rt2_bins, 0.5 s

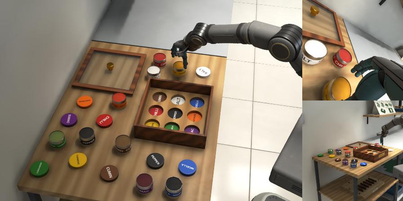R 666 -84 890, 0 0 -100, 89 -47 0, 69, tips 13 -1 105, 18 80 106, 3 80 105. Base. Camera 97 966 1887, 39 -58 -72, -83 -55 -1

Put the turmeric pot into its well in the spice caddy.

0 127 128 120 128 128 128 55 128 132 128 128 125 128 128 124 128 128 128 128
